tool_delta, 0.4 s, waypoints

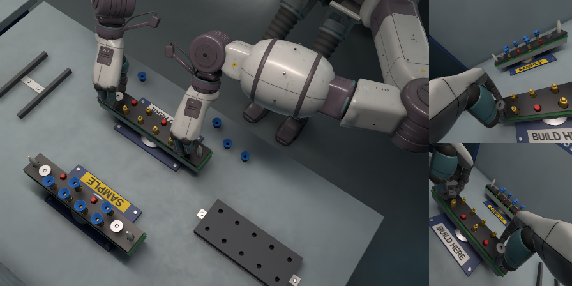R -234 955 620, -2 100 2, -30 1 -95, 15, tips 21 33 153, 23 83 155, 9 54 89. L -50 955 484, -1 100 0, 30 1 95, 11, tips 23 -37 152, 23 -81 154, 8 -54 83. Base. Camera 1058, 2 89 45, 100 -2 0

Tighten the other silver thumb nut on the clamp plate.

R500502500498501462485t501511498i502489497m499500501 L501500500501498462489t502473491i504524492m500500501 B500500500
